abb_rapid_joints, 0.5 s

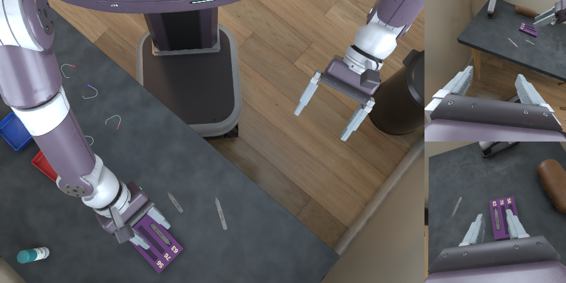R joints -5 32 66 52 99 22 51, 570 -63 69, 48 41 -77, 65 -76 0, 48. L joints 51 18 55 103 92 50 6, 372 297 133, 64 -43 -63, -55 -83 1, 94. Torso joints 716. Camera 553 65 882, -20 1 -98, 7 100 0
T_ROB_R: MoveAbsJ [-4.8,31.7,65.8,52.4,98.8,22.0,51.4], vmax, fine, tool0;
T_ROB_R: g_MoveTo 47.5;
T_ROB_L: MoveAbsJ [50.6,17.9,55.2,102.8,92.0,50.5,5.9], vmax, fine, tool0;
T_ROB_L: g_MoveTo 94.0;
Set_torso [716.1];

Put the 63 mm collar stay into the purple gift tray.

T_ROB_R: MoveAbsJ [-2.0,18.2,65.5,65.4,93.6,23.5,53.9], vmax, fine, tool0;
T_ROB_R: g_MoveTo 70.5;
T_ROB_L: MoveAbsJ [50.5,18.0,55.2,102.7,92.1,50.4,6.0], vmax, fine, tool0;
